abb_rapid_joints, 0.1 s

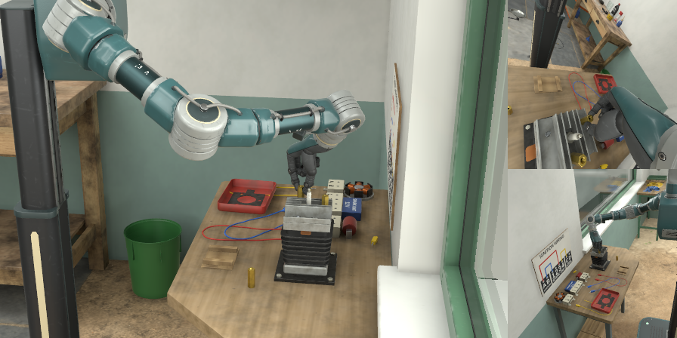R joints 56 30 -59 69 95 -94 -97, 524 -96 183, 0 0 -100, -64 77 0, 3, tips 15 34 125, 16 60 126, 6 44 74, -10 40 66, -22 39 59. Torso joints 876. Base. Camera 474 -1678 829, -3 93 -36, 100 4 0
MoveAbsJ [55.6,29.6,-59.5,69.1,95.0,-94.4,-97.3], vmax, fine, tool0;
g_MoveTo 2.9;
Set_thumb [15.0,33.8,124.5];
Set_index [15.6,59.8,126.0];
Set_middle [6.3,43.6,74.0];
Set_ring [-9.7,40.0,65.9];
Set_little [-21.6,39.2,59.5];
Set_torso [875.9];
Set_base [0.0,0.0,0.0];

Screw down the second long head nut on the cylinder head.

MoveAbsJ [51.3,34.8,-56.3,77.0,94.2,-83.5,-80.5], vmax, fine, tool0;
g_MoveTo 0.0;
Set_thumb [16.0,44.8,121.5];
Set_index [17.6,49.8,123.0];
Set_middle [6.3,43.6,72.0];
Set_ring [-9.7,40.0,63.9];
Set_little [-20.6,39.3,57.5];
Set_base [0.1,0.0,0.0];
